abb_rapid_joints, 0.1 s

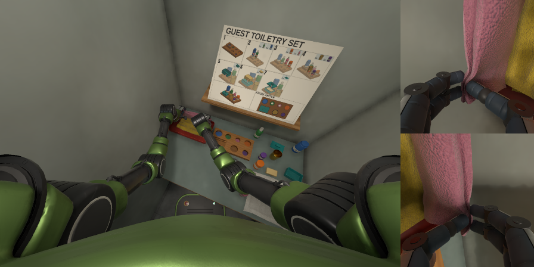R joints -27 19 73 -14 -80 51, 673 -52 920, 79 -33 -52, 48 -20 85, 0, tips 0 -7 141, 12 11 146, -12 9 145. L joints -3 23 67 6 -73 -20, 748 130 919, 78 -33 -52, -48 20 -85, 2, tips 0 7 141, 12 -12 146, -12 -11 146. Torso joints 723. Base. Head 0 60. Camera 101 1 1712, 49 0 -87, 0 -100 0
T_ROB_R: MoveAbsJ [-26.9,19.4,72.6,-14.3,-80.0,50.5], vmax, fine, tool0;
T_ROB_R: g_MoveTo 0.0;
T_ROB_R: Set_thumb [0.0,-6.7,141.2];
T_ROB_R: Set_index [11.5,11.2,145.5];
T_ROB_R: Set_middle [-11.5,9.2,145.0];
T_ROB_L: MoveAbsJ [-3.4,23.3,66.7,6.3,-72.6,-20.3], vmax, fine, tool0;
T_ROB_L: g_MoveTo 1.5;
T_ROB_L: Set_thumb [0.0,7.3,140.8];
T_ROB_L: Set_index [11.5,-11.7,146.2];
T_ROB_L: Set_middle [-11.5,-11.0,145.9];
Set_torso [723.2];
Set_base [0.0,0.0,0.0];
Set_head [0.1,60.2];

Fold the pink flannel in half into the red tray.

T_ROB_R: MoveAbsJ [-26.7,19.8,71.8,-11.1,-82.3,49.8], vmax, fine, tool0;
T_ROB_R: Set_thumb [0.0,11.4,130.6];
T_ROB_R: Set_index [11.5,-8.3,136.1];
T_ROB_R: Set_middle [-11.5,-8.9,135.9];
T_ROB_L: MoveAbsJ [-3.5,23.8,65.9,5.0,-76.1,-19.8], vmax, fine, tool0;
T_ROB_L: g_MoveTo 0.0;
T_ROB_L: Set_thumb [0.0,-10.8,130.9];
T_ROB_L: Set_index [11.5,8.0,136.8];
T_ROB_L: Set_middle [-11.5,8.5,136.4];
Set_head [0.2,60.2];
